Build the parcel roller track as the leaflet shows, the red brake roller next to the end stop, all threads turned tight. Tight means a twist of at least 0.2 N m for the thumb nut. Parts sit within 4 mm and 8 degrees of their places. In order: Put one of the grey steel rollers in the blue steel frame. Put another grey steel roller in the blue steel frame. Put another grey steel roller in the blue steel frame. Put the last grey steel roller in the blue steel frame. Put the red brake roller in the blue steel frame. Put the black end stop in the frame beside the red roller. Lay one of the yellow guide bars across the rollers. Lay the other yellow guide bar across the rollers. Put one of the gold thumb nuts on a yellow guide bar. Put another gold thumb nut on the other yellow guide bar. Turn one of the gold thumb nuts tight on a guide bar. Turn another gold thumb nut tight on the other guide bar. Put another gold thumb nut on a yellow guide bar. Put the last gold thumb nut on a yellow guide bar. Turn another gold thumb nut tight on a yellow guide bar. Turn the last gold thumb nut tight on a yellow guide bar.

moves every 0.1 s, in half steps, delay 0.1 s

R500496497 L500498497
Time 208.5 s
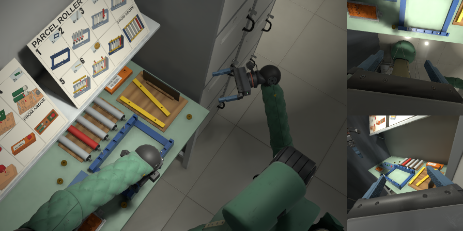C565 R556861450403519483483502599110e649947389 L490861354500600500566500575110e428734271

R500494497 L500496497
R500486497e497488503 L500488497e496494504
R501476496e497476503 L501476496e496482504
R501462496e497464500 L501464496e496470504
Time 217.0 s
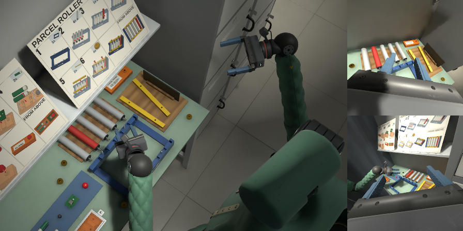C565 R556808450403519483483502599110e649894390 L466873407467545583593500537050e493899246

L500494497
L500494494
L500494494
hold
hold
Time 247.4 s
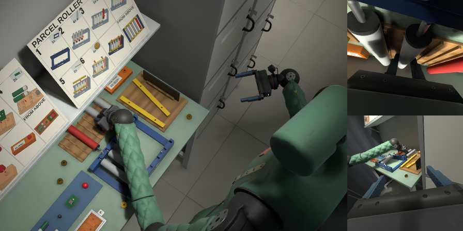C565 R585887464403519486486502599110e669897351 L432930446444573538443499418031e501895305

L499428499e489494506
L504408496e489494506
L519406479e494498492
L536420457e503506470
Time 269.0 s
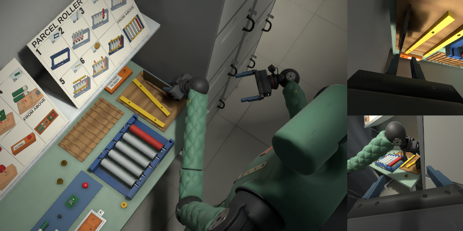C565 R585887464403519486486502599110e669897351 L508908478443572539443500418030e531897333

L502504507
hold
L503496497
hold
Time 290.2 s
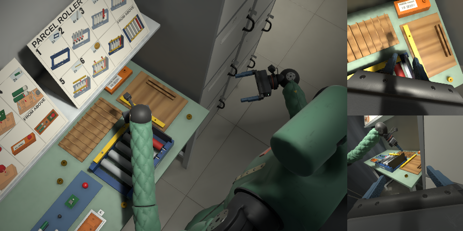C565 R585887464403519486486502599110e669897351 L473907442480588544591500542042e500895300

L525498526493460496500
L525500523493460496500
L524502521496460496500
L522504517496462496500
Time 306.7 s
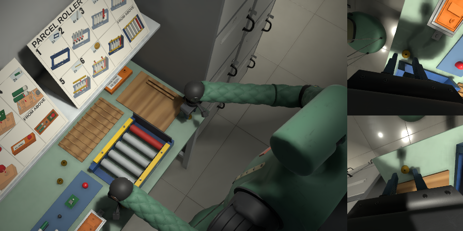C565 R536926450500600499435499424040e661881451 L466926346499600499410500544040e570904282

hold
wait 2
L498498496
L497500494
R501496499
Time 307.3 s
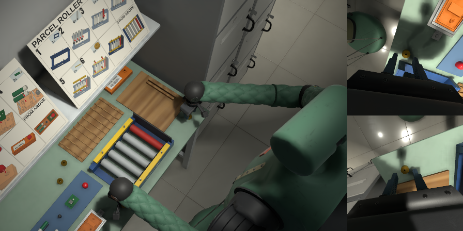C565 R536926450500600499435499424040e661881451 L466926346499600499410500544040e570904282

hold
hold
hold
R500508497 L501508499
R500520497 L500520500e494502495
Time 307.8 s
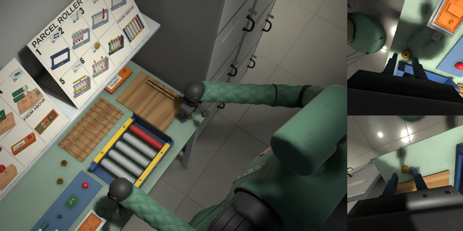C565 R536927450500600499435499424040e661881451 L466927346499600499410500544040e570904282

R501530499 L499528499e494500495
R500530500 L497530497
R500528500501500499500 L500528497
R500522497 L501524499
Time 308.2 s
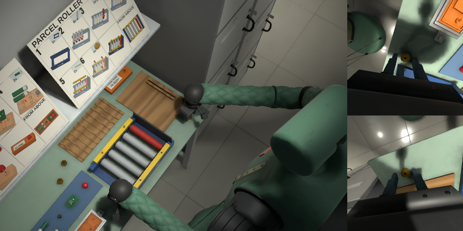C565 R536933450500600499435500424040e661882449 L466934346500600499410500544040e571904280

R500512497
L500502497
R501498499
R501496499500500500474 L500498497501502499474
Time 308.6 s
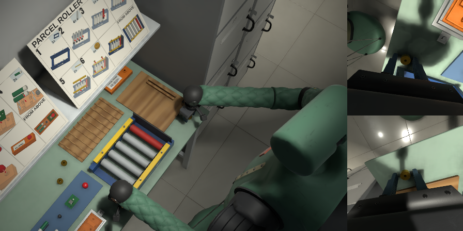C565 R536935450500600500435500424040e661882449 L466935346499600499410500544040e571904280

hold
L500498497500500500500
R500498497
hold
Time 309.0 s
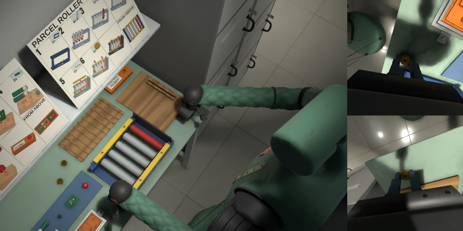C565 R536935450500600499435500424023e661882449 L466935346500600499410500544024e571904280

hold
R500478497503500503500 L501482499
R499454499506500508500 L499462501
R496422499509500514500 L491438513
R493404493512498516500 L482430529501500501500e455508535
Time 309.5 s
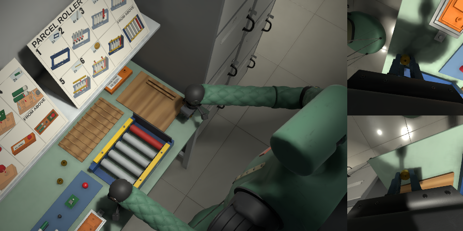C565 R535927450495600503435499424023e663881450 L465928347500600499410500544024e569904282

R481400480514494518500 L467440554503500503500e442508550
R471414466512488516500 L453458573504500504500e434506564
R465438455509478511500 L446470586506500505500e433502574
R462460449506466505500 L445474591506500505500e434500575
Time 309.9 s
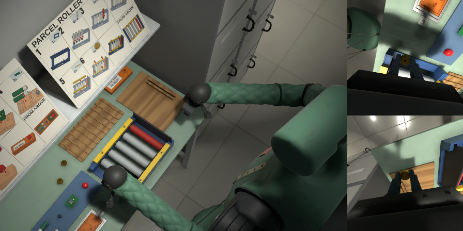C565 R530910445484598511442499419023e661880453 L457919362497600502410497544024e557905294

R459478441503460500500 L446476589505500507500e437496573
R457488434503460500500 L448476588505500507500e438492571
R453494427503460500500 L448476588506500505500e440488572
R451496426503460500500 L449476586506500505500e441486571
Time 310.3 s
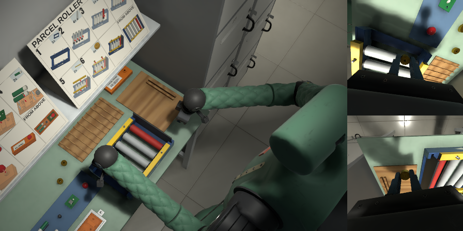C565 R521907433481598508467501406023e651881455 L446915380493600505410492544024e546904308

R450496425504460498500 L454482577e445486564
R452496427504460498500 L463490561
R451496426504460498500 L478500537499500499500
R452496427504460498500 L491508516496500496500
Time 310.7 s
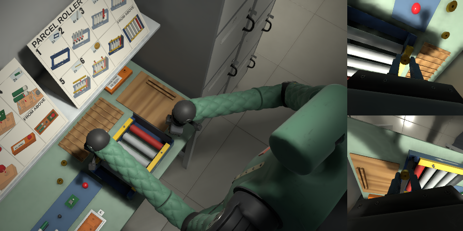C565 R512907420480598506491504400023e640882455 L439913393492600506411490544024e538902317

R457498429504460498500 L499506501496500496500
R460500434504460498500
R466504445503462497500
R472506456503468497500
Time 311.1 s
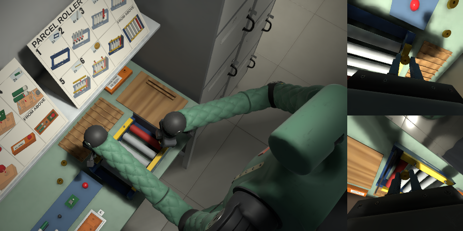C565 R503908406481598503520507402023e626883455 L438914395494600503411493544024e536901320

R478514461501480490500
R483522465499490483500
R490524475499496480500
R498522490498500485500
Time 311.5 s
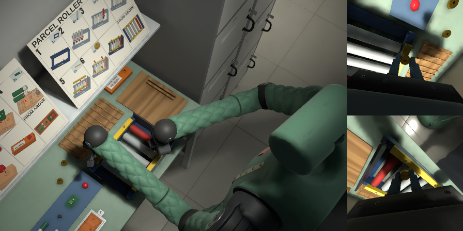C565 R498912399489599501533505406023e616883453 L438914395494600503411493544024e536901320

R501514496498500490500
hold
hold
hold
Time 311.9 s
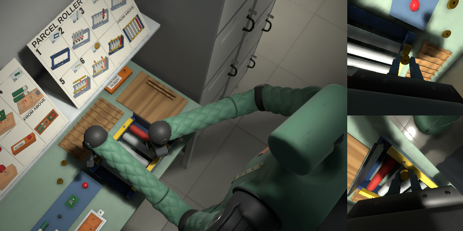C565 R498914399495600500533502406023e612884451 L438914394494600503411493544024e536901320

hold
R501498499
hold
R501498499
R501498499 L501498499
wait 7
R514498502501502496500 L508498510498500496500
R527500506501502493500 L512498519495500493500
R530502506500500492500 L515498522493500493500
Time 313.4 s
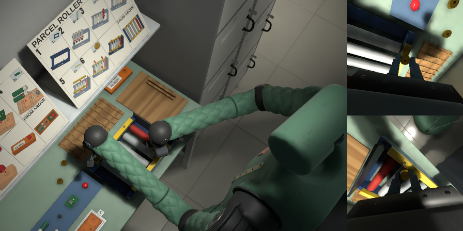C565 R500915399496600500532502405023e614884452 L439914396496600503410495544024e536900322

R526502504500500494500 L512502516494500495500
R516506501501500496500 L508506510
R507510498 L504508501
R500510497 L503510497
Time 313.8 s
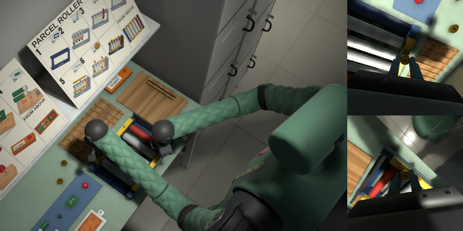C565 R504916400500600500533500405023e616884452 L441915399499600499410499544024e535900324

R500510497 L501512496
R500506497 L500508497
hold
hold
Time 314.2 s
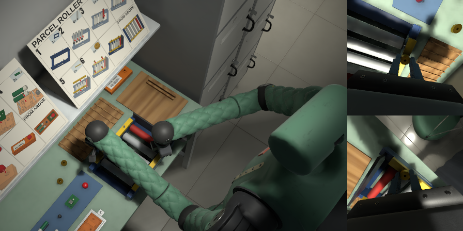C565 R504918400500600501533501405023e616884452 L441918399499600499410499544024e536900324

R500502497500512500500 L501498499500512500500
R500502497500528500500 L501498499500528500500
R500502497499562501500 L501498499499562499500e444504452
R500502497499594501500 L500498497499594499500
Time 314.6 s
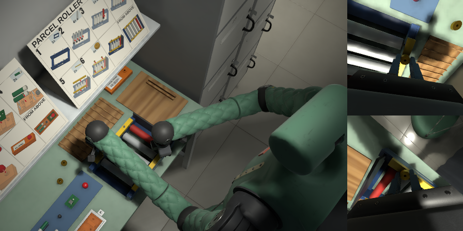C565 R504918400501600501524501403023e617885450 L441918399499600499415499552024e534900322

R500502497499612501500 L498498496500610500500
R500502497499616501500 L498498496500614500500
R500502497499616501500 L497498497499616499500e396482422
R500502497500618503500 L499498499499618501500
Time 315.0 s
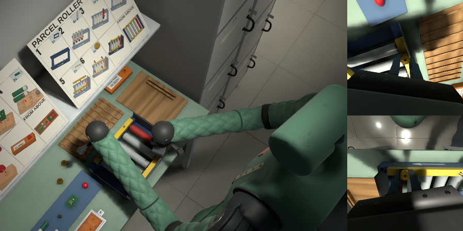C565 R504918400500600500446501416023e622897425 L441918399499600500479500598023e514900302

R500502497500620503500e505538372 L499498499499618501500
R500502497499620501500 L499498499499618501500
R500502497497618503500 L499498499499618501500
R500502497499614504500e490518359 L499498499499614501500
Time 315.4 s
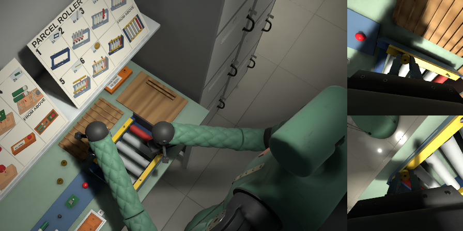C565 R504918400501600501402501483023e623904398 L441918399499600500558500581023e494893288

R500502497499594501500 L500498500499592501500
R500502497497568503510 L500498500499566501510
R500502497497528503508 L500498500499526501508
R500502497499488501500 L500498500499488501500
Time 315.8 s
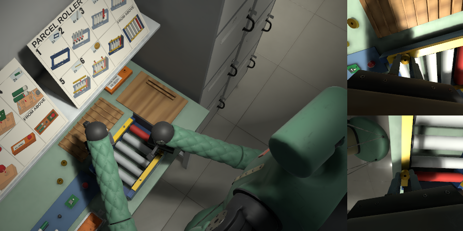C565 R504918400500600501408500540031e621905381 L441918399500600501593500536023e483887282

R501498501499442501500e504496579 L501498501499442501500
R504496501499408501500 L501494501499406501500
R506496503500388500500 L504496501501388501500
R504496498500384500500e494474643 L504496501501386501500
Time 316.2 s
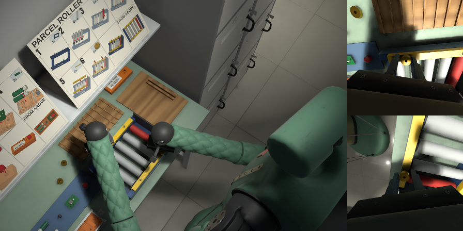C565 R503918400500600501400500505031e623905394 L440918399499600500574501567031e490892286

R501496499499386499500 L503496500500386503500
R500498500499384499500 L501496499499384501500
R500498500499384499500 L501498499499386501500
R503498500499384499500 L501498499500386503500
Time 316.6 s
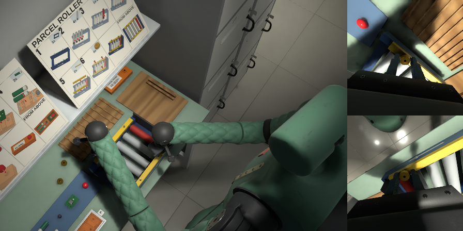C565 R504918400500600501436501423031e622896428 L440918399500600500491500600031e514900303

R503496500499384499500 L501496499500384503500
R503496500499388499500 L504496498500388503500e578500590
R503496500499408499500 L503498500499408501500
R501498499500434500483 L501498499499436501483
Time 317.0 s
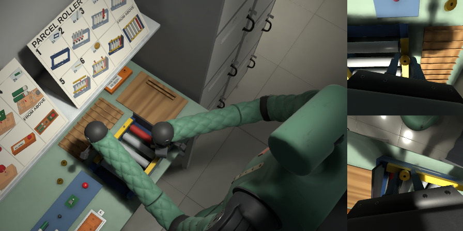C565 R504918400500600501501501400031e618888444 L441918399500600499428500570031e529901316

R500496497500472500500 L500496497501474501500
R501496496500512500500 L500496497501512501500
R500496497500560500500 L498498496499558501500
R500496497499596501500 L498496496499596501500e416502426
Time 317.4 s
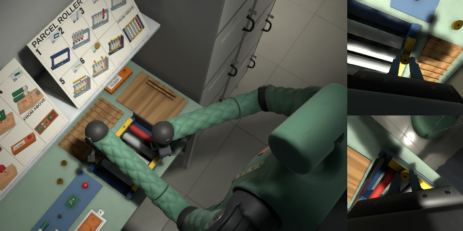C565 R504918400500600501525500403023e617885450 L441918399499600499414500551024e534901322

R500496497499614501500 L498496496500614500500
R500496497499614501500e516546399 L498496496499616499500
R500496497499618501500 L498496496497620500500
R500496497499616501500 L497496497499618501500
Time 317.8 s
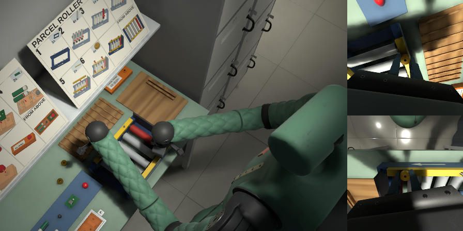C565 R504918400500600500454500411023e622895432 L441918399499600500470500595023e518901306

R500496497500620503500 L497496497499620501500
R500496497500618503500 L499496499499618501500
R500496497499616501500e492524363 L499496499499618501500
R500496497499614501500 L499496499499614501500
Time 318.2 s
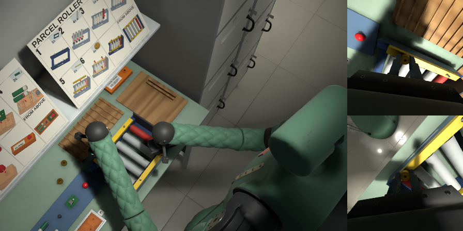C565 R504918400500600501404500473023e623903406 L441918399499600501548500587023e499895291

R500496497497594503500 L499496499499594501500
R500496497497566503510 L499496499499568501510
R500496497499528501508e489502471 L500496500499528501508
R500496497499490501500 L500496500499490501500
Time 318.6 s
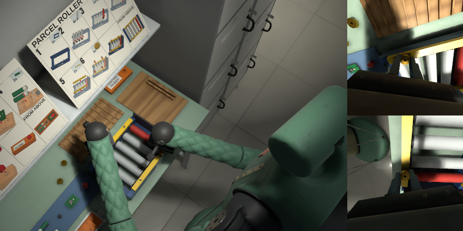C565 R504918400501600501408500540023e621905382 L441918399500600501593500537025e483887282

R501496499499442501500 L501498501499444501500
R504496501499406501500 L503496500499408501500
R503496503499388501500e502482644 L504496501500388500500
R501498501500384500500 L504496501500384503500
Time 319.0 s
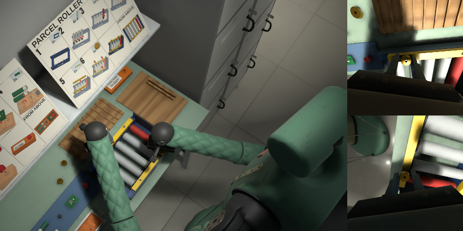C565 R504918400500600501400500495031e623904402 L440918399499600500567500574031e495894289

R503498500499384499500 L503498500500384503500
R501498499499382499500 L503498497500384503500
R501496499499384499500 L503498497501386501500
R503496500499384499500 L504498498500386500500
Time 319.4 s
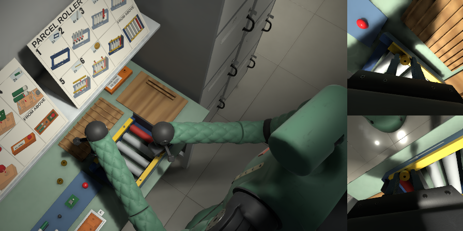C565 R504918400500600501436500423031e622896428 L440918399499600500491500600031e515900303

R503496500499386499500 L503496500499386501500e577504588
R501498501500388500500 L503496500499388501500
R501498499499406499500 L501496499500408503500
R501498499499432499500 L501498499500434503500
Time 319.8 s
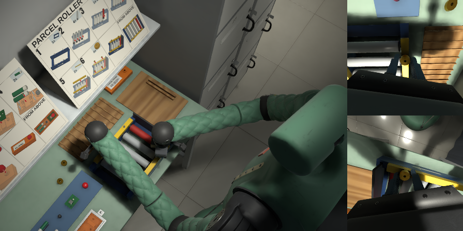C565 R504918400500600501509501400031e617886449 L441918399500600499423500563031e532901319

R500496497500462500500 L500496497499464501500
R500496497500486500500
hold
hold
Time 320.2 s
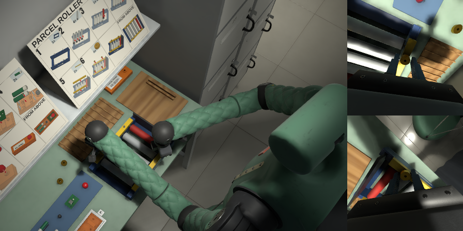C565 R504918400500600500533500406031e616883452 L441918399499600499410500544031e535900323

hold
hold
L503498500
R501498499 L503496500
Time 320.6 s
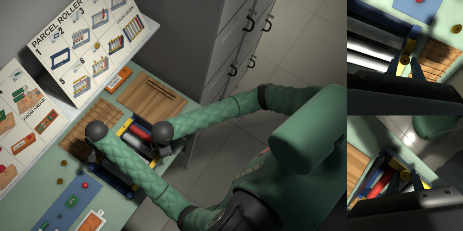C565 R504918400500600500533500405031e616883452 L441918399499600499410500545031e535900323

hold
hold
hold
R500498497500512500483 L501498499500510500483
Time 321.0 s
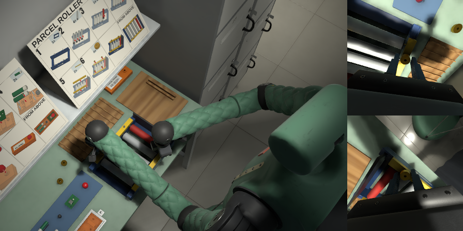C565 R504918400500600500533500405031e616883452 L441918399499600499410500545031e535900323

R500498497500528500500 L501498499500526500500
R501498496500562500500 L500498497500562500500e445504450
R501498499500594500500 L498498496500594500500
R500498497501610501500 L498498496500610500500
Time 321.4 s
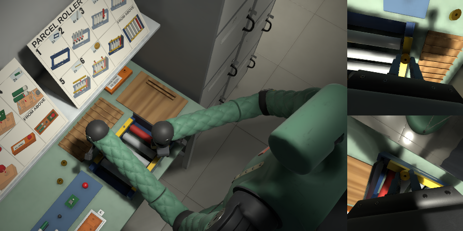C565 R504918400501600500493500400023e619889443 L441918399499600499435500576023e527901314

R501498496501614501500e519548399 L498498496499616499500e400490420
R501498496499616501500 L498498496499616499500
R501498496499618501500 L499498499500618500500
R501498496499618501500 L499498499499618501500
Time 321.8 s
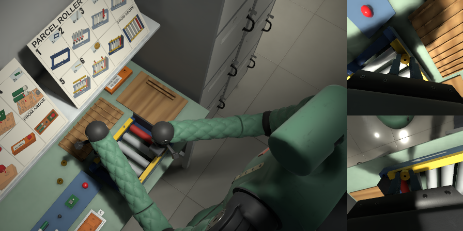C565 R504918400500600501422501437023e623899420 L441918399499600500511500599023e508898297

R501498496499614501500 L499498499499616501500
R501498496499618504500e495526363 L499498499499618501500
R501498496499614504500 L499498501499614501500
R501498496497594503500 L499498501499594501500
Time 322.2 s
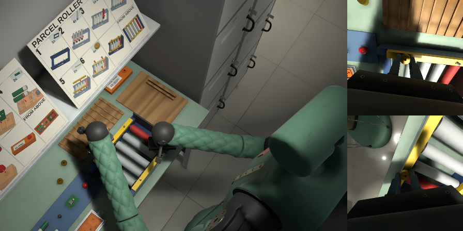C565 R504918400500600501400500503023e623904400 L441918399499600500573500568023e494893288

R500498497497568503510 L500498500499568501510
R500498497497528503508 L501498501499528501508
R500498497499488501500e495498517 L501498501499488501500
R501496499499440501500 L503496503500442500500
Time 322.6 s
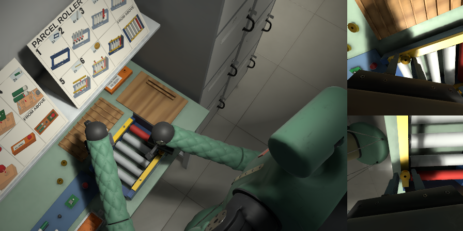C565 R504918400500600501407500536031e622905384 L441918399499600500591501541031e484888283

R503496500499406501500e503490622 L501494501501406501500
R501496501499386501500 L504496501501388501500
R501498501499386499500 L504498498499386501500
R503496500499384499500e486464638 L503496500499384501500
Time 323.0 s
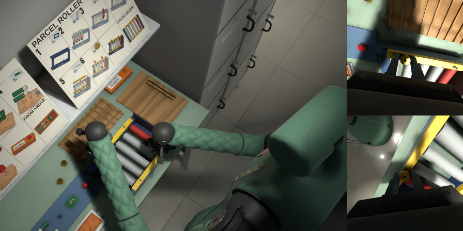C565 R504918400500600501406500466031e623902409 L441918399499600500543500590031e499896292

R501496499499382499500 L501498499500382503500
R503496500499384499500 L501498499500384503500
R501498499499384499500 L503498497499384501500
R501496499500384500500 L503496500500386503500e579506588
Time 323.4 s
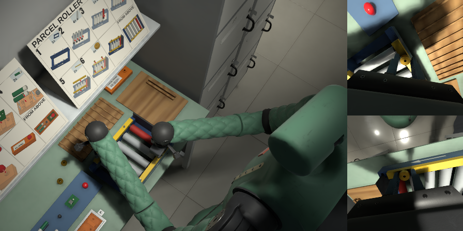C565 R504918400500600501461501408031e621893435 L440918399499600499462500593031e519901307

R500496500500386500500 L503496500500388503500
R503496500499406499500 L503496497500406503500
R503498500499434499483 L503496497500434500483
R500498497499474499500 L501498499500472500500
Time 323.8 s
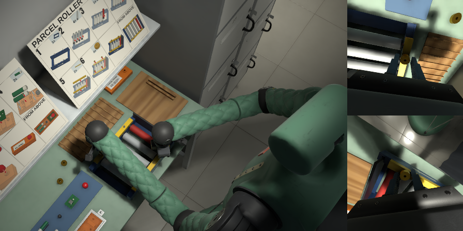C565 R504918400500600501526500404031e616884452 L441918399500600499413500550026e534900322

R500496497500514500500 L500498497499512501500
R500496494500560500500 L500498497499560501500e445504450
R500496497501594501500 L500498497500596500500
R500496497500614503500 L500498497500614500500
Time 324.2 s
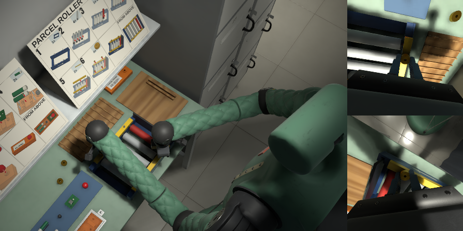C565 R504918400501600500504500400023e617886448 L441918399499600499427500568023e531901318

R500496497500618503500 L500498497500618500500
R500496497499616501500 L500496497499616501500e394480420
R500496497499616501500 L499496499499618501500
R500496497499616501500e504538377 L499496499497618500500
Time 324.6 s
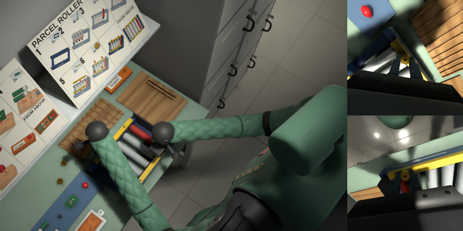C565 R504918400500600501430501429023e622897427 L441918399499600500499500600023e513900301

R500496497499618501500 L499496499499618501500
R500496497499618504500 L500496500499618501500
R500496497499614504500e490520362 L500496500499614501500
R500496497497596503500 L500496500499596501500
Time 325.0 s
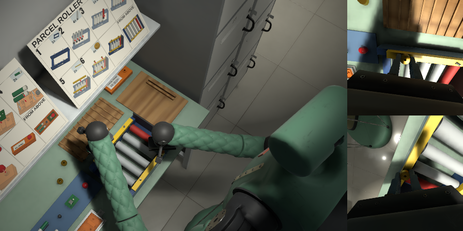C565 R504918400500600501401500512023e623905394 L441918399499600500579500561023e488891285

R500496497497568503510 L500498500499568501510
R500498497499530501508 L501498501499530501508
R500498497499490501500 L501498501499490501500
R501500501499442501500e504496579 L501498501499442501500
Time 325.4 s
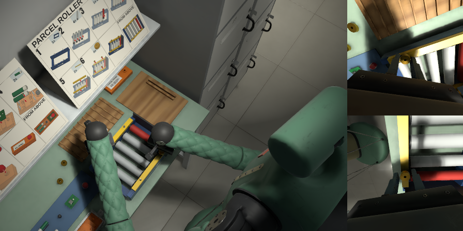C565 R504918400500600501408500539033e621905383 L441918399499600500593500538031e482887282

R503498503499406501500 L504498501500406500500
R504496504500388500500 L504496501501390501500
R504496501500384500500e493472642 L503496500500386503500
R503496500499384499500 L501496499500386503500
